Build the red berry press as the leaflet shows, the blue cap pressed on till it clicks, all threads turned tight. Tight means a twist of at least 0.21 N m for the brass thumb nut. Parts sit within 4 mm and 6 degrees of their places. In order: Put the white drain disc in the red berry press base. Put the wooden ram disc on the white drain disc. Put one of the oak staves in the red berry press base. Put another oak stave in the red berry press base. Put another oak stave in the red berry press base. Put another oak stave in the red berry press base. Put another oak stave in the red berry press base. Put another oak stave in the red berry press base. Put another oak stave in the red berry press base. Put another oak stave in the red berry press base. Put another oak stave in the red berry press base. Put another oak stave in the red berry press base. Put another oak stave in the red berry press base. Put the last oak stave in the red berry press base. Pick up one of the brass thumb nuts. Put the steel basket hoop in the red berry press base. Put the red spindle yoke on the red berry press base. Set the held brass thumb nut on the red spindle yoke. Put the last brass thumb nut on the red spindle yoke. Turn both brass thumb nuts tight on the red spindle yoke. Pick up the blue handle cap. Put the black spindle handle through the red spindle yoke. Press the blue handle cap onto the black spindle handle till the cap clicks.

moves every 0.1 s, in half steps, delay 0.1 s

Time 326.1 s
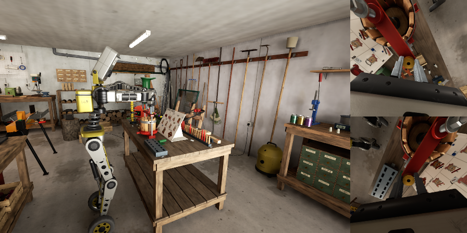C512 R446577646500600500535500594029e438526575 L418577699500600500407500536027e347513703

R500508500500598500500 L500506500500602500500
R500508500500602500500 L500506500500606500500e496502501
R500508500500604500500 L500506500500606500500
R500508500501604502500 L499506498500606500500
R500508500501604502500 L499506498500606500500
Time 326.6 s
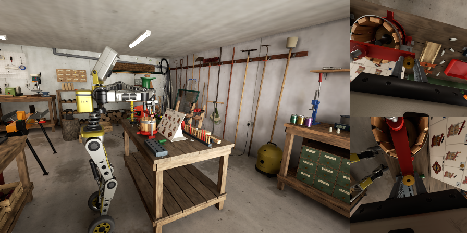C512 R446577646501600500592499540029e439527575 L418577699500600500463500593027e346514704

R502508499499604503500e499504503 L499506498500606500500
R502508499498604501500e498502501 L499506498500606500500
R502508499500606500500e501502502 L499506498500606500500
R502508499500606500500e500506500 L499506498500606500500
R503502497498604501500e499502503 L499506498500606500500
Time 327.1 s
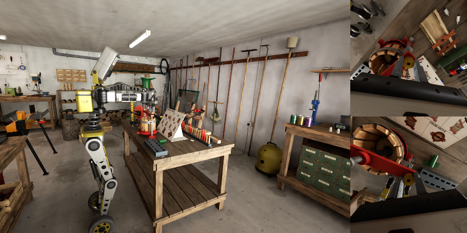C512 R446578646500600500586500449029e438528575 L418577699500600500555500584027e346515704

R503498497500604500500 L499506498500606500500
R503498497500604500500 L499506498500606500500
R503498497500604500500 L499506498500606500500
R503498497500604500500e500500500 L499506498500606500500e500500500
R503498497501604502500 L499506498500606500500
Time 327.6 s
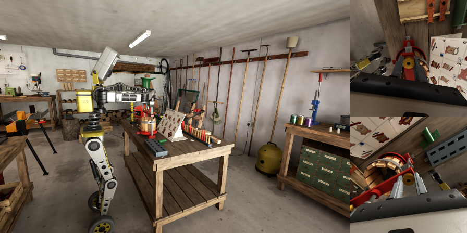C512 R446578646500600500499500400029e438529575 L418577699500600500600500494027e346517704

R503498497501604502500 L499506498500606500500
R503498497500604500500 L499506498500606500500
R503498497500604500500e502496499 L499506498500606500500
R503498497500604500500 L499506498500606500500
R503498497500596500500 L499506498500600500500
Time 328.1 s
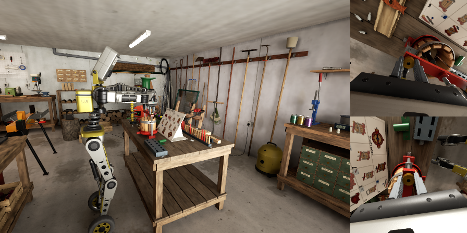C512 R446579646500600500425500434029e438530575 L418578699500600500560500420027e346517704

R503498497500562500500 L497504499500564500500
hold
hold
R503498497500502500500 L497504499500502500500
hold
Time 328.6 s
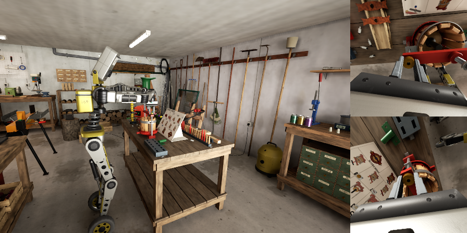C512 R446579646500600500403500475029e438531575 L418578699500600500517500401027e346518704

hold
R503500497500500500510 L497506499500500500511
R503500497500500500509
hold
hold
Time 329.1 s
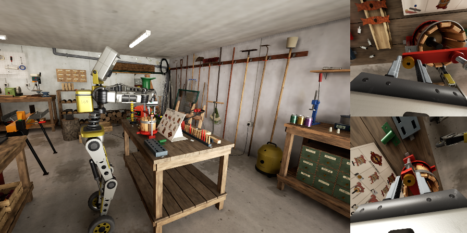C512 R446579646500600500403500475038e438531575 L418578699500600500516500401038e346519704

R498498501500492500500 L500498500500492500500
R500498500500456500500 L502498499500456500500e504494499
R500500500500418500500 L502500499500418500500
R500500500500398500500 L500500500500398500500
R500500500500394500500 L500500500500394500500e497492499
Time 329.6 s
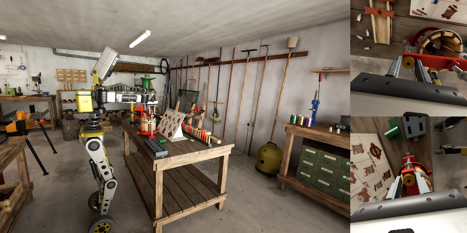C512 R446578646500600500421500439038e438530575 L418578699500600500554500416038e346518704

R501500502499394498500e500490500 L500500500500394500500
R500500500499394498500 L500500500500394500500
R500500500500392500500 L500500500500392500500
R500502500498392501500 L498502501500392500500
R500500500500394500500 L500500500500394500500
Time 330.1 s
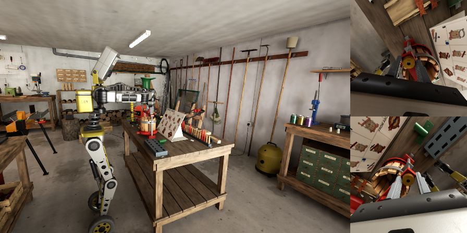C512 R446578646500600500507500400038e438529575 L418578699500600500600500498038e346516704

R500500500500394500500e501494502 L500500500500394500500
R500500500500394500500 L500500500500394500500
R500500500500394500500 L500500500500394500500e497490499
R500500500499392498500 L500500500500392500500
R500500500499392498500 L500500500500392500500
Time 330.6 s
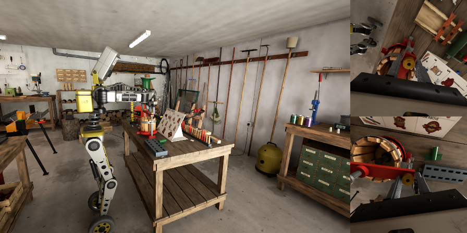C512 R446579646500600500587500450038e438529575 L418578699500600500557500582038e346515704

R500500500500394500500e501492502 L500500500500394500500
R500500500500394500500 L500500500502394499500
R502498499500394500500 L500500500502394499500
R500500500500394500500 L500500500500394500500
R498500501500394500500 L500500500500394500500e501490497
